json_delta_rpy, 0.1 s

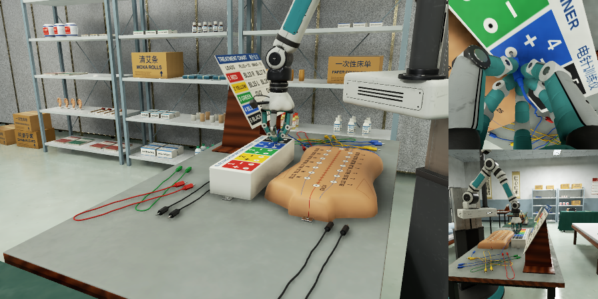R 392 288 109, 0 1 -100, 74 -67 0, 7, tips 0 -24 143, 8 -5 145, 5 4 144, -4 2 144, -9 -5 145. Base. Camera -656 827 395, 91 -31 -27, -32 -95 -1

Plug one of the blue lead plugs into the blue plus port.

{"arm": {"position": {"x": -0.7, "y": 1.2, "z": -0.6}, "grip": 0.16}}
